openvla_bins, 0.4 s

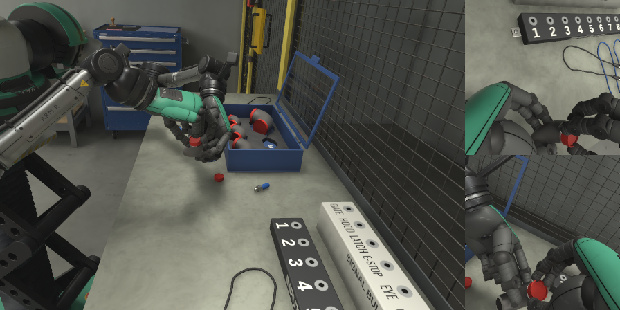R -78 -36 671, 15 70 70, 97 -24 3, 19, tips 15 30 124, 24 63 125, 6 65 125, -10 43 56, -22 42 51. L -78 -14 707, -57 63 -53, -67 -73 -14, 19, tips 15 -30 124, 24 -64 125, 6 -64 125, -10 -43 56, -22 -42 51. Base. Camera 462, 5 -89 -45

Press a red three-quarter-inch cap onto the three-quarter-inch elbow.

129 129 129 128 128 128 8 130 142 121 126 120 125 127 121 125 128 128 128 128 128 128 128 128 128 128 128 128 10 128 128 128 128 128 128 128 128 128 128 128 128 128 128 128 128 128 128
